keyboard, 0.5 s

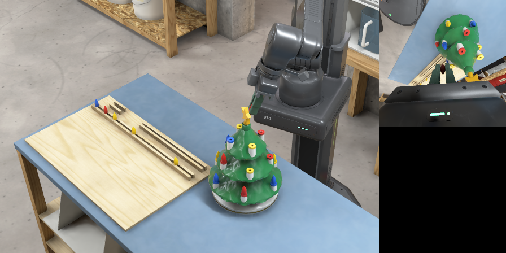R 128 1048 1373, -31 95 1, -3 0 -100, 12. Base. Camera 1298, -3 63 78, 100 4 0

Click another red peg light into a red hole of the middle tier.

> d59 f40 s73 e8 j3 x12
